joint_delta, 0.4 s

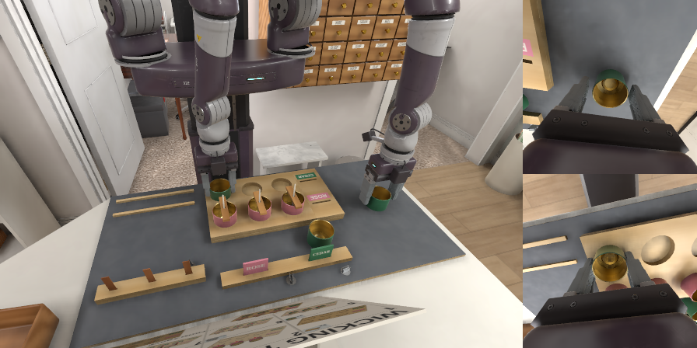R joints -35 39 43 110 0 -12 35, 260 -49 50, 0 0 -100, 0 100 0, 54. L joints 27 47 36 89 -1 9 -26, 373 350 42, -1 0 -100, 0 100 0, 72. Torso joints 892. Base. Camera 796 -77 513, -76 20 -62, 24 97 1

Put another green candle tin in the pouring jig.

R502501499499499501499490 L499501500499501500500460 B500500500
